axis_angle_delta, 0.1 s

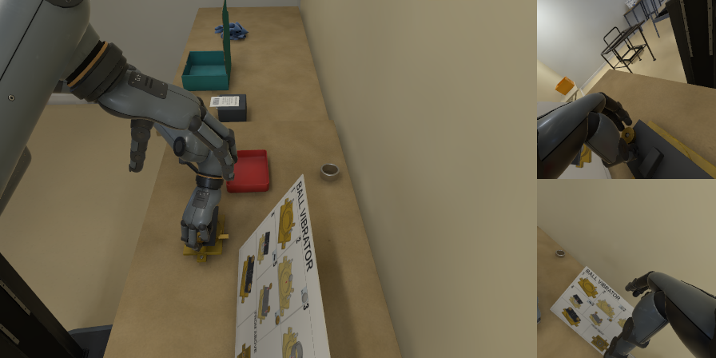R 483 -148 474, 0 0 -100, 100 0 0, 96, tips 17 -13 122, 29 106 123, 6 107 125, -18 107 121. L 448 57 65, 1 0 -100, 43 90 0, 33, tips 17 -22 123, 26 -71 124, 6 -71 124, -13 -40 66. Base. Camera 553 -529 778, 9 73 -68, 99 -12 -1

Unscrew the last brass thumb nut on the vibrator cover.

right position: 0.0 0.0 0.0; rotation: 0.98 0.17 -0.05 0.1; thumb: 0.0 0.0 0.0
left position: 0.0 -0.1 0.1; rotation: -0.01 0.01 -1.00 27.2; gripper: 3.2; thumb: 0.0 -0.2 0.0; index: 0.0 0.2 0.0; middle: 0.0 0.2 0.0; ring: 0.0 0.0 0.0
base: 0.0 0.0 0.0
